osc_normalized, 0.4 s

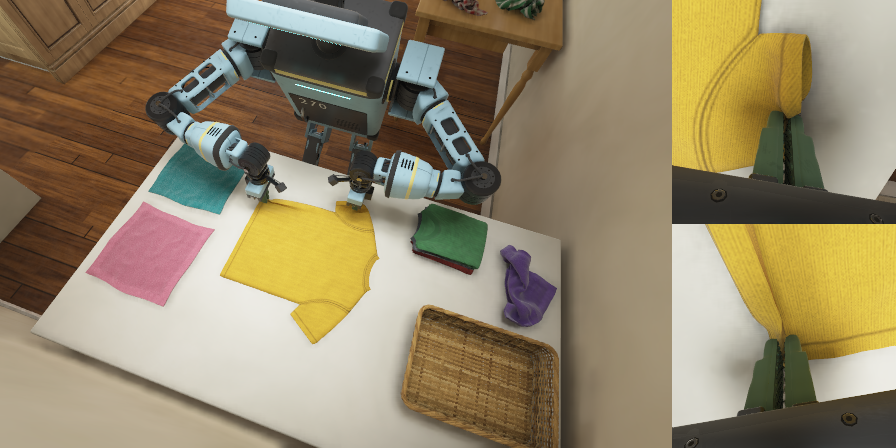R 401 -125 21, 0 0 -100, 100 0 0, 4. L 332 177 32, 0 0 -100, -100 1 0, 4. Base. Camera 904 240 969, -46 -10 -88, -30 95 5

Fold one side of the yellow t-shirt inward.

[0.045, 0.000, 0.074, -0.001, 0.112, 0.013, 0.97, 0.124, 0.001, 0.191, -0.001, 0.095, -0.001, 1.00, 0.000, 0.000, 0.000]
